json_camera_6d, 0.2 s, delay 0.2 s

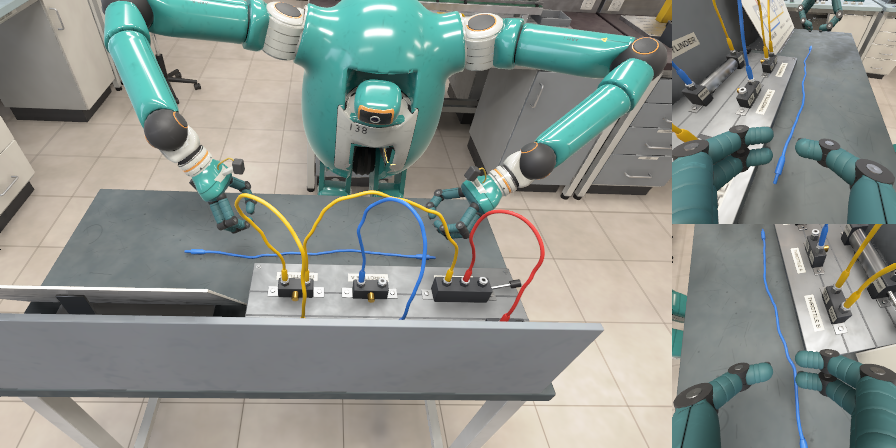R -178 -11 839, 52 66 54, -13 69 -72, 21, tips 0 -19 130, 12 19 130, -12 18 131. L 204 -2 852, -82 53 23, -23 -67 70, 21, tips 0 20 130, 12 -18 130, -12 -18 131. Base. Camera 704, 5 -70 -71
{"right": {"position": [-0.178, -0.011, 0.839], "rotation": [0.845, -0.301, -0.442, -0.129, 0.687, -0.715], "gripper": 0.021, "thumb": [0.000, -0.019, 0.130], "index": [0.012, 0.019, 0.130], "middle": [-0.012, 0.018, 0.131]}, "left": {"position": [0.204, -0.002, 0.852], "rotation": [-0.523, -0.525, -0.672, -0.233, -0.670, 0.705], "gripper": 0.021, "thumb": [0.000, 0.020, 0.130], "index": [0.012, -0.018, 0.130], "middle": [-0.012, -0.018, 0.131]}, "base": [0.000, 0.000, 0.000]}

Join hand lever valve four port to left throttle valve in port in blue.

{"right": {"position": [-0.217, -0.001, 0.848], "rotation": [0.936, -0.222, -0.274, -0.044, 0.698, -0.715], "gripper": 0.021, "thumb": [0.000, -0.020, 0.130], "index": [0.012, 0.018, 0.130], "middle": [-0.012, 0.018, 0.130]}, "left": {"position": [0.207, 0.013, 0.863], "rotation": [-0.736, -0.430, -0.523, -0.094, -0.699, 0.708], "gripper": 0.021, "thumb": [0.000, 0.020, 0.130], "index": [0.012, -0.019, 0.131], "middle": [-0.012, -0.018, 0.130]}, "base": [0.000, 0.000, 0.000]}
